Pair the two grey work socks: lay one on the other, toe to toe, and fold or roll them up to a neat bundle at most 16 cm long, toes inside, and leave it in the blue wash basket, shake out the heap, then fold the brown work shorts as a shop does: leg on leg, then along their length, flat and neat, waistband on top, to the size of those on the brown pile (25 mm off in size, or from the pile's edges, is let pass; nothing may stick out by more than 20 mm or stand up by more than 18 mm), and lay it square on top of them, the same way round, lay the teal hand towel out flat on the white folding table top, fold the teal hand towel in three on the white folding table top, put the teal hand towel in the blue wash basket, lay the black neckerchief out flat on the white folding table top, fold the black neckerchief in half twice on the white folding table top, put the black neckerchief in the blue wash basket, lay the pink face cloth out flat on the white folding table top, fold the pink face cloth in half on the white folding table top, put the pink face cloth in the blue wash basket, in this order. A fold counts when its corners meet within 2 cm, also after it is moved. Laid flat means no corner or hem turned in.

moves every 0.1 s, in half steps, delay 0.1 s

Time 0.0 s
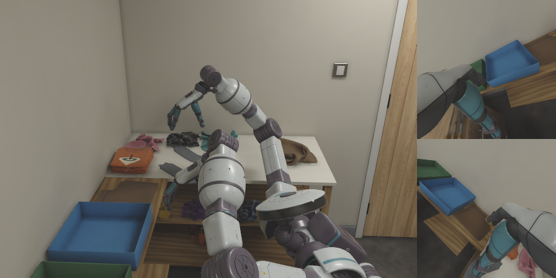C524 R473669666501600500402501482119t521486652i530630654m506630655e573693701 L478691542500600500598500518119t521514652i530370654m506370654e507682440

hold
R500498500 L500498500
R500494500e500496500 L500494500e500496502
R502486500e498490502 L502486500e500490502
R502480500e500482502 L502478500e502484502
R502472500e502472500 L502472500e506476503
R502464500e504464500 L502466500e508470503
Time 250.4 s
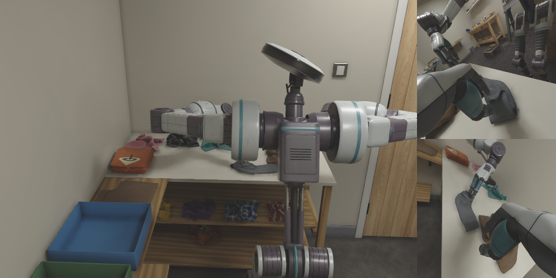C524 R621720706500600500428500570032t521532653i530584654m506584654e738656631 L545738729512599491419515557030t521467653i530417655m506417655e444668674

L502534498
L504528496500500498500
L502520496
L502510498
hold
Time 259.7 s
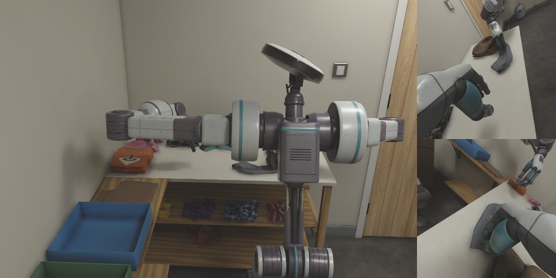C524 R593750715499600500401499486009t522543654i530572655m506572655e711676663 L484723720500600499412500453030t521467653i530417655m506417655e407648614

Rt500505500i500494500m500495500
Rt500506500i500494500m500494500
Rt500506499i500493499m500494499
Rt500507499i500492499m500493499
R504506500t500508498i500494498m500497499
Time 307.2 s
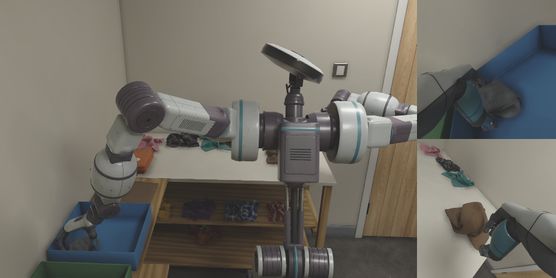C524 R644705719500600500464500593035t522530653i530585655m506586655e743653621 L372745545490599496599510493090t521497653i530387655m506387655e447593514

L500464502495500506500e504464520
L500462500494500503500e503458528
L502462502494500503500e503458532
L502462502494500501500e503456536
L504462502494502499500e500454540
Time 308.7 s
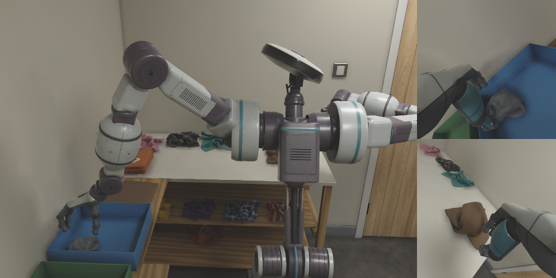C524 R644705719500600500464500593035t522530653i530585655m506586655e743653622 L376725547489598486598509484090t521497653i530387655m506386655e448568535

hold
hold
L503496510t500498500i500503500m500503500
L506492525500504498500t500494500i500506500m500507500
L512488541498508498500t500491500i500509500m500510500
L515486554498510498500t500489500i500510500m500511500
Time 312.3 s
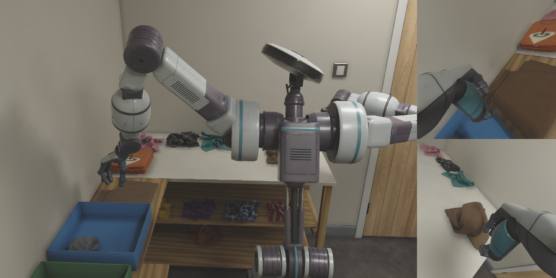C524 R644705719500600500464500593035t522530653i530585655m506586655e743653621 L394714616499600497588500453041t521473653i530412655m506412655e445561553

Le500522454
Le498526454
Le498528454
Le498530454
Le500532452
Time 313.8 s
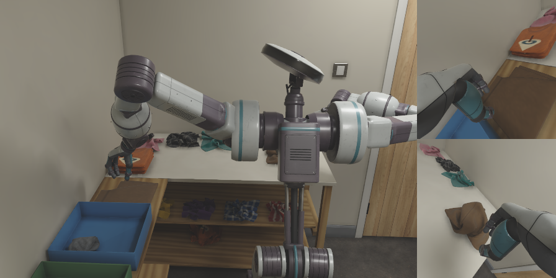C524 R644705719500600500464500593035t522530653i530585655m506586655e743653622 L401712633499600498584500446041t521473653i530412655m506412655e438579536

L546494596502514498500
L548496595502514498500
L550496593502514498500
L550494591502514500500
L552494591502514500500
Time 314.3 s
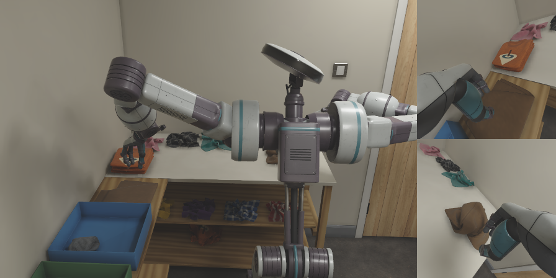C524 R644705719500600500464500593035t522530653i530585655m506586655e743653622 L413711657500600499577499436041t521473653i530412655m506412655e428584551

L552496589502518498500
L554496589502524498500
L556496587502530498500
L561496586502532500500
L563496586502534500500e467542553
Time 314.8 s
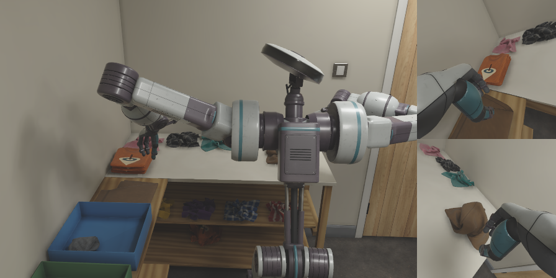C524 R644705719500600500464500593035t522530653i530585655m506586655e743653622 L428709681500600499561500421041t521473653i530412655m506412655e419592566

L565496586502534498500
L567496584502534498500
L569498582500534498500
L571496583500536500500
L571496581502536500500
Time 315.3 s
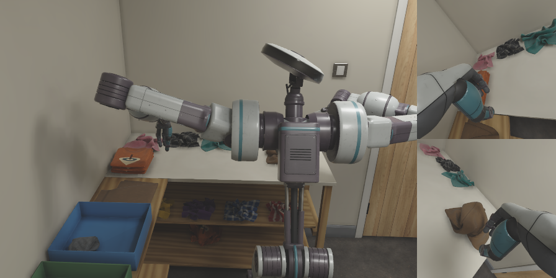C524 R644705719500600500464500593035t522530653i530585655m506586655e743653622 L445708703500600499533499406041t521473653i530412655m506412655e412604582

L571496579502534498500
L571498579502534498500
L570498576500534498500
L570500574500534498500
L568500572502534500500
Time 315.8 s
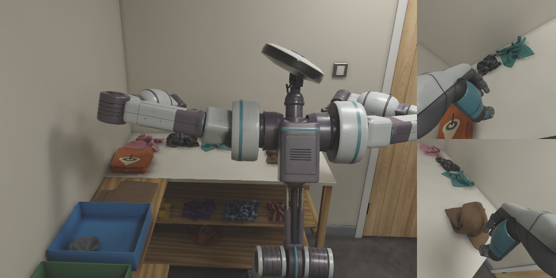C524 R644705719500600500464500593035t522530653i530585655m506586655e743653622 L464707723500600499503499400041t521473653i530412655m506412655e406629600

L566500570502536500500
L566498570502536500500
L564500568500538498500
L566502566500538500500
L567500564502538500500
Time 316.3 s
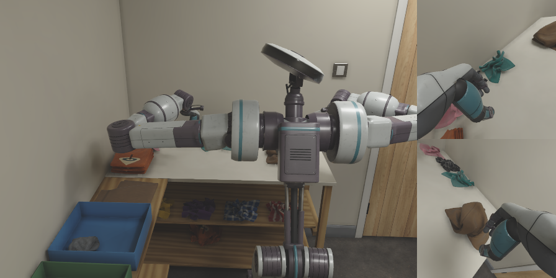C524 R644705719500600500464500593035t522530653i530585655m506586655e743653622 L481707741500600499470499405041t521473653i530412655m506412655e411667620

L567500564502536500500
L565500562500536500500
L565500560500538500500
L567502560500538500500
L565500560502538500500
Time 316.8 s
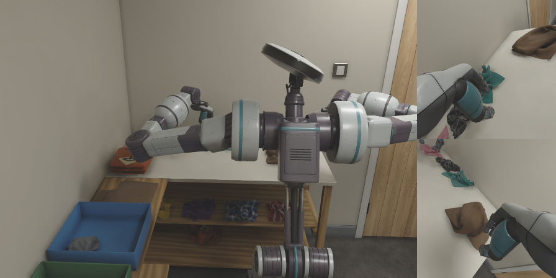C524 R644705719500600500464500593035t522530653i530585655m506586655e743653622 L498707757500600500440500420041t521473653i530412655m506412655e426685643

L565500556500538500500
L565500554500538500500
L565502554500536500500
L565500554502536498500
L565500554500538498500
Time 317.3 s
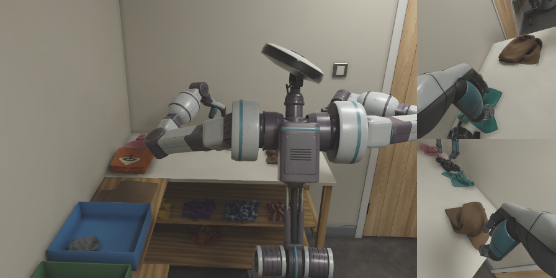C524 R644705719500600500464500593035t522530653i530585655m506586655e743653622 L515707771500600500417500445041t521473653i530412655m506412655e444690665

L564504552500538500500
L566508550500538500500
L566512548502536500500
L566514548502536500500
L564516546500536500500
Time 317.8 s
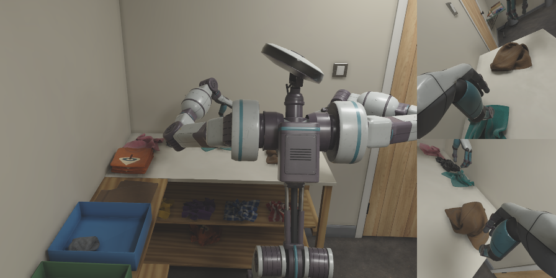C524 R644705719500600500464500593035t522530653i530585655m506586655e743653622 L532709784501600500403501476041t521473653i530412655m506412655e465688683

L564518546500538500500
L561520542502536500500
L555518537502532500500
L544514528500524502500
L530508521500518502500
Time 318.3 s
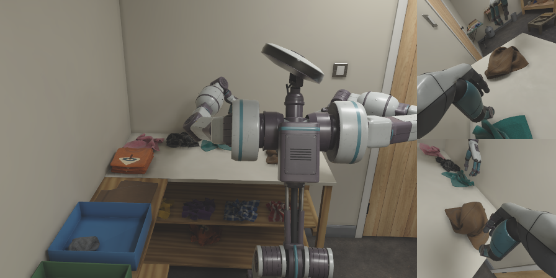C524 R644705719500600500464500593035t522530653i530585655m506586655e743653622 L547714794501600499400501506041t521473653i530412655m506412655e488681697

L517506512502510500500
L506504505502504500500
hold
L500498500
hold
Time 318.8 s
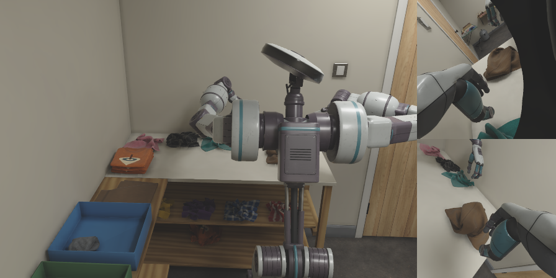C524 R644705719500600500464500593035t522530653i530585655m506586655e743653621 L549715796500600500401500510041t521473653i530412655m506412655e492680698

L506500499t500504500i500496500m500496500
L514502497t500507500i500493500m500493500
L529506495502498500500t500510500i500490500m500490500
L541508494t500511500i500490500m500489500e502508496
L551512490504496500500t500511500i500490500m500489500
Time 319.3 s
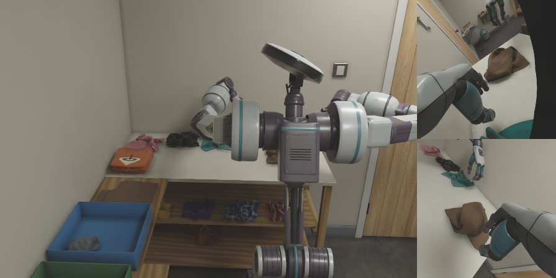C524 R644705719500600500464500593035t522530653i530585655m506586655e743653621 L554716795500600501400500509061t521483653i530401655m506401655e493681698

L557512491504496500500m500493500
L563518490504496498500
L563516490504496498500
L565518488504496498500
L563520488504496500500
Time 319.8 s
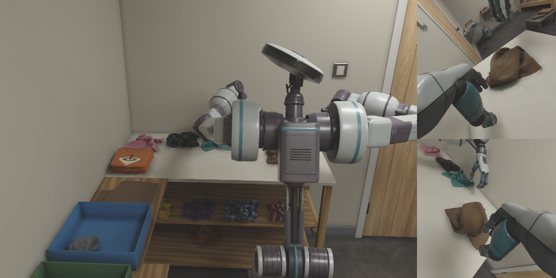C524 R644705719500600500464500593035t522530653i530585655m506586655e743653622 L570720793500600505400500506075t521490653i530395655m506394655e497686698

L563520488504494500500
L565518488506494499500
L571520486504496498500
L573522486504496498500e528514500
L571524486504496498500
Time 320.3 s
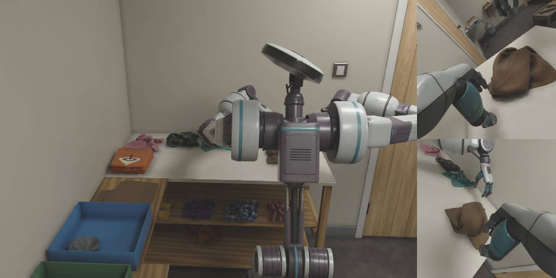C524 R644705719500600500464500593035t522530653i530585655m506586655e743653622 L588725789500600508400500501075t521490653i530395655m506394655e503691697

L559528487504494500500
L539536491
L518542496502498498500
L502550498
L498554500
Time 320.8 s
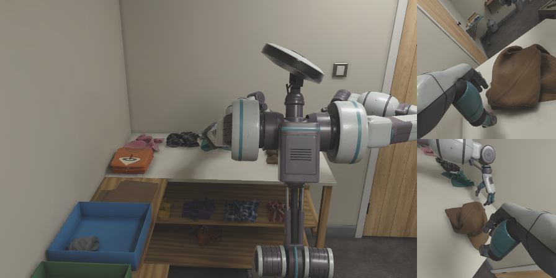C524 R644705719500600500464500593035t522530653i530585655m506586655e743653621 L597735788500599510400500498075t521490653i530395655m506394655e507697695

L500546500
L500538500
L500522500
hold
L500502500
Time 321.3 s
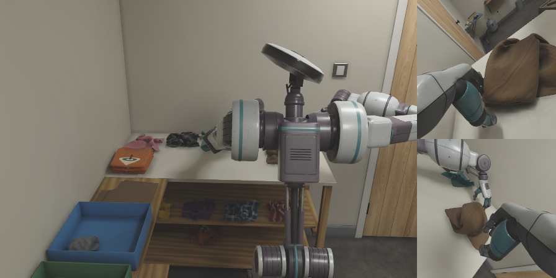C524 R644705719500600500464500593035t522530653i530585655m506586655e743653621 L597743788500599510400500498075t521490653i530395655m506394655e508700694

hold
Lt500499500
Lt500495500i500503500m500504500
Lt500494500i500505500m500505500
Lm500505500
Lt500496500i500505500m500505500
Lt500496500i500505500m500505500
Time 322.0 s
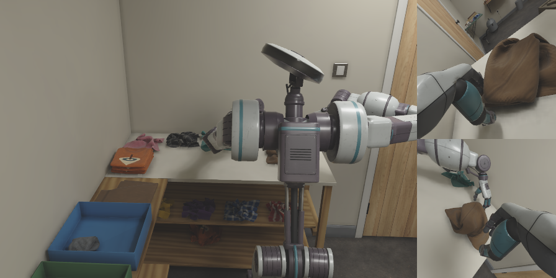C524 R644705719500600500464500593035t522530653i530585655m506586655e743653621 L597743788500599510400500498064t521484653i530400655m506400655e508700694

Li500505500m500505500
Lt500496500i500505500m500505500
Lt500496500i500505500m500505500
Lt500496500i500506500m500505500
Lt500496500i500506500m500505500
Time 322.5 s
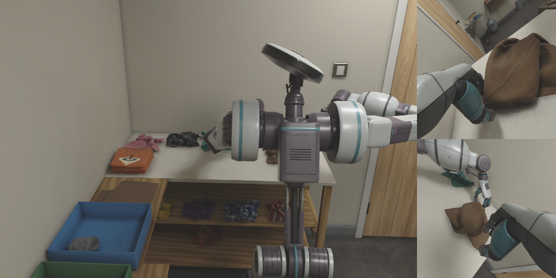C524 R644705719500600500464500593035t522530653i530585655m506586655e743653621 L597743788500599510400500498050t521478653i530408655m506408655e508700694

Lt500496500i500506500m500505500
Lt500496500i500506500m500505500
Lt500495500i500506500m500505500
Lt500495500i500506500m500505500
Lt500495500i500507500m500505500
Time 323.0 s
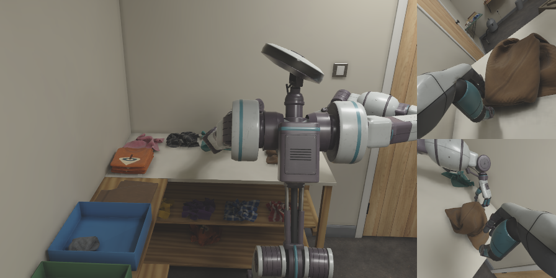C524 R644705719500600500464500593035t522530653i530585655m506586655e743653621 L597743788500599510400500498035t522472653i530416655m506416655e508700694

Lt500495500i500507500m500505500
Lt500495500i500507500m500506500
Lt500495500i500507500m500506500
Lt500495500i500508500m500506500
Lt500494500i500508499m500506500
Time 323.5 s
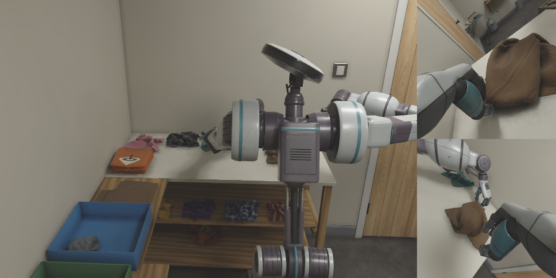C524 R644705719500600500464500593035t522530653i530585655m506586655e743653621 L597743788500599510400500498018t522464654i530426656m506425655e508700694

Lt500494500i500509499m500506500
Lt499494500i500508499m500506500
Lt499493499i500507499m500506499
Lt500493500i500507499m500506500
Lt500493500m500505500
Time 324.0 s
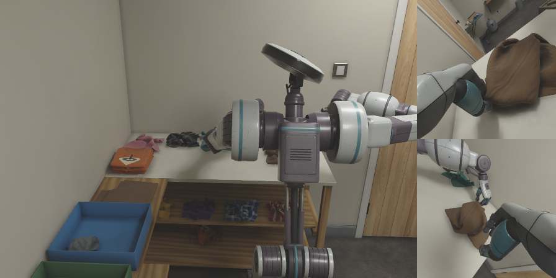C524 R644705719500600500464500593035t522530653i530585655m506586655e743653621 L597743788500599510400500498003t521457654i530435656m506434655e508700694

Lt500493499i500503499m500505500
Lt501488497i499509497m500503499
Lt502476491i498518493m500507496
Lt504466486i498526489m501510494
Lt505463484i498527488m501510494
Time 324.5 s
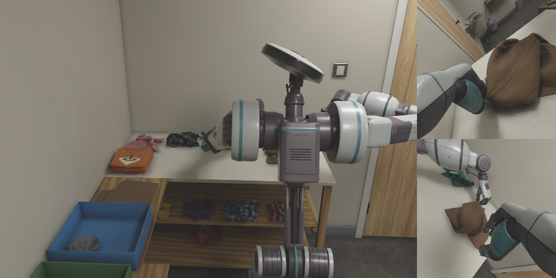C524 R644705719500600500464500593035t522530653i530585655m506586655e743653621 L597743788500599510400500498000t521455654i529435655m506440654e508700694

Lt505463484m501509495
hold
hold
L500500498
hold
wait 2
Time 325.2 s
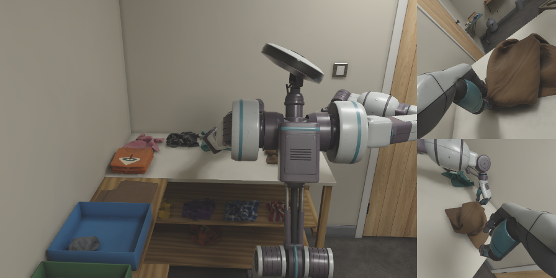C524 R644705719500600500464500593035t522530653i530585655m506586655e743653621 L597743788500599510400500498000t521455654i531436655m506440653e508700694

L500500498
hold
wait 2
L500500498
hold
hold
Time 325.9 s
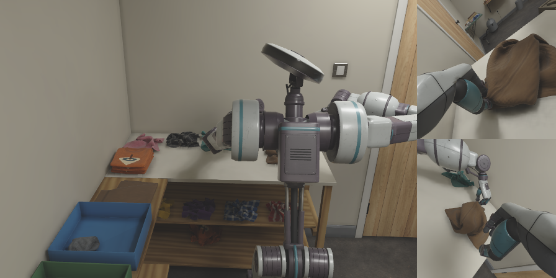C524 R644705719500600500464500593035t522530653i530585655m506586655e743653621 L597743787500599510400500498000t521455654i531436655m506440653e508700693

hold
L500500498500498500500
hold
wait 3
L500500498
hold
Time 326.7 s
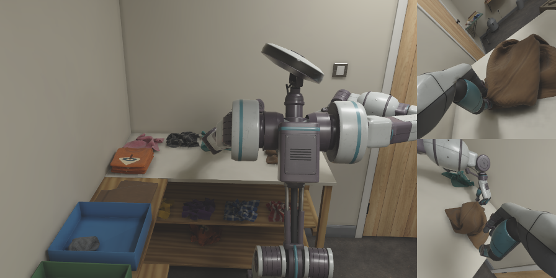C524 R644705719500600500464500593035t522530653i530585655m506586655e743653621 L597743787500599510400500497000t521455654i531436655m506440653e507701693

hold
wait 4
L498490496506500501500
L497478492510500501500
L493464485516500501500
L492454481522502500500e449500489
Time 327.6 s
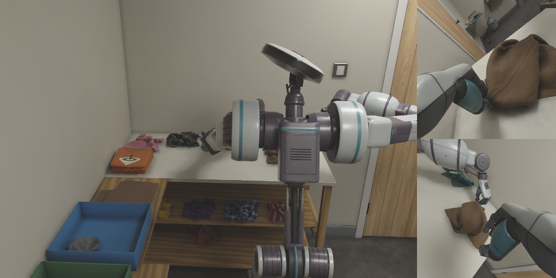C524 R644705719500600500464500593035t522530653i530585655m506586655e743653621 L597740786499599515400500497000t521455654i531436655m506440653e503702692

L488444477526502500500
L486436473530502501500
L487432471530500501500
L487432469532500499500
L487430469532500499500
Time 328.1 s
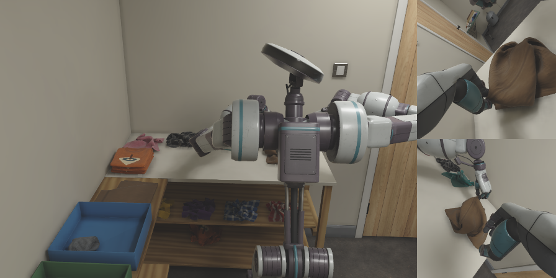C524 R644705719500600500464500593035t522530653i530585655m506586655e743653621 L594724780498592539400499498000t521455654i531436655m506440653e487702687

L487432469530500501500
L489438471526500500500
L490448473524502500500
L492460479518502500500
L495470486514500501500
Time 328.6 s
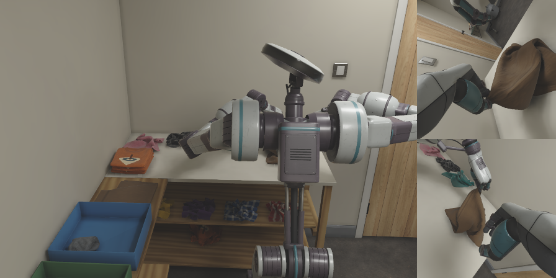C524 R644705719500600500464500593035t522530653i530585655m506586655e743653621 L591708773499579561400500498000t521455654i531436655m506440653e477702683

L497482494
L500494496
hold
hold
hold
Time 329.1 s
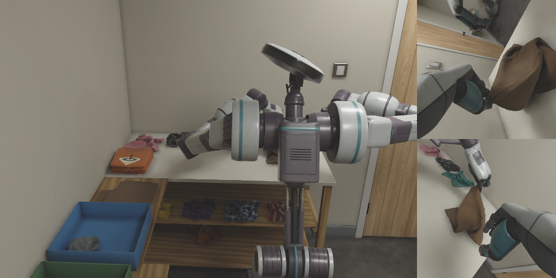C524 R644705719500600500464500593035t522530653i530585655m506586655e743653621 L590705772498576564400499498000t521455654i531436655m506440653e476701682

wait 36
L500496500
L498488496502500500500
L499474492506500501500
L495458484510500501500
L494442477512500499500
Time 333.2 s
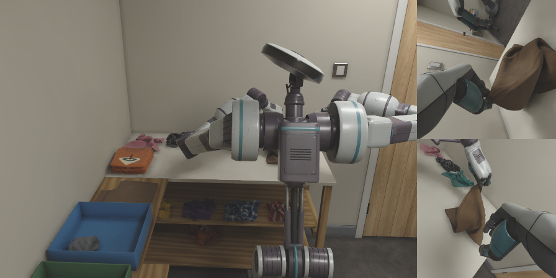C524 R644705719500600500464500593035t522530653i530585655m506586655e743653621 L590702771498575567400499498000t521455654i531436655m506440653e475700682

L492430473514500499500
L492422473514500499500
L493418471516500501500
L493416471516500501500
L490416473516500499500
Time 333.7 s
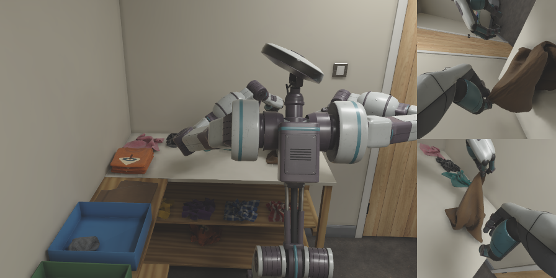C524 R644705719500600500464500593035t522530653i530585655m506586655e743653621 L588682764498565576400500498000t521455654i531436655m506440653e471695684

L490416473516500499500
L488416473516500501500
L488414475514500501500
L488416477512500499500
L488416477510500499500
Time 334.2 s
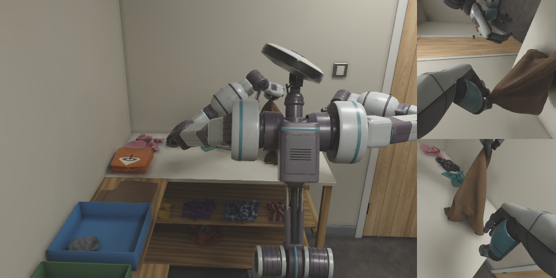C524 R644705719500600500464500593035t522530653i530585655m506586655e743653621 L586660758499554584400500498000t521455654i531436655m506440653e469687686

L486416475510500501500
L484414476512500501500
L486414479512500501500
L486416479512500501500
L488414479510500501500
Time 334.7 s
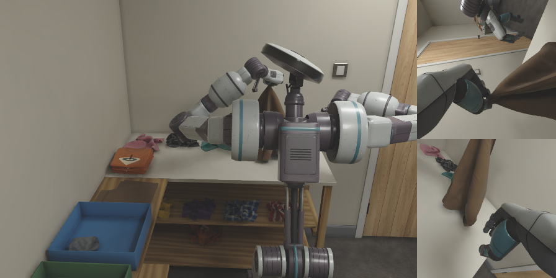C524 R644705719500600500464500593035t522530653i530585655m506586655e743653621 L582638752499545589400500498000t521455654i531436655m506440653e468676689

L488414481510500501500
L490412481510500501500
L490416481508500499500
L491422485508498499500
L493432487506498501500
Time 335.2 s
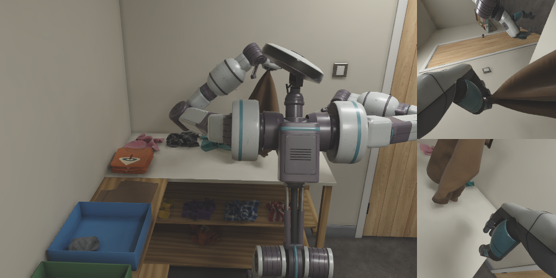C524 R644705719500600500464500593035t522530653i530585655m506586655e743653621 L579616747499538593400500499000t521455654i531436655m506440653e469664693

L495448492506500501500
L497464494
L498482498
hold
hold
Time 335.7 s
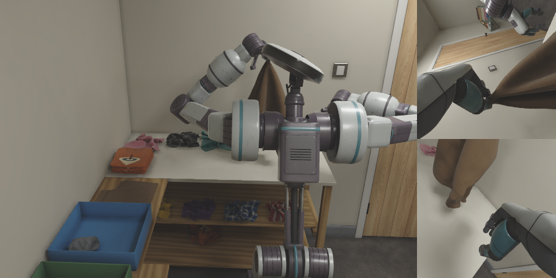C524 R644705719500600500464500593035t522530653i530585655m506586655e743653621 L578606745498535594400500498000t521455654i531436655m506440653e470659694

hold
hold
hold
hold
hold
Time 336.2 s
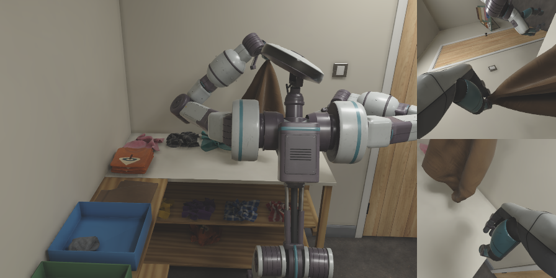C524 R644705719500600500464500593035t522530653i530585655m506586655e743653621 L578606745498535594400500498000t521455654i531436655m506440653e470659694

hold
hold
hold
hold
hold
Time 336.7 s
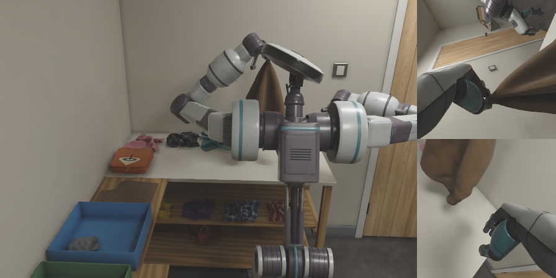C524 R644705719500600500464500593035t522530653i530585655m506586655e743653621 L578606745498535594400500498000t521455654i531436655m506440653e470659694

hold
hold
hold
hold
hold
